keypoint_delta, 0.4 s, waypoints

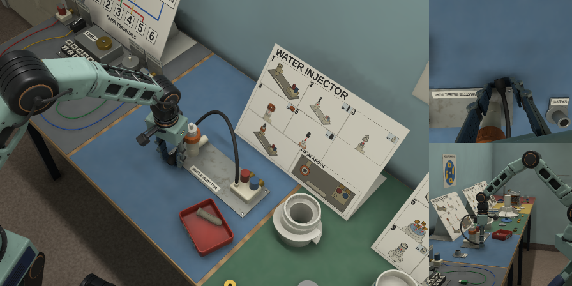R -119 1119 764, 1 100 3, -86 -1 51, 46. Base. Camera 1149, 0 81 59, 100 0 0

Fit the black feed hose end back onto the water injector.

R500500500465499521536499479 B500500500
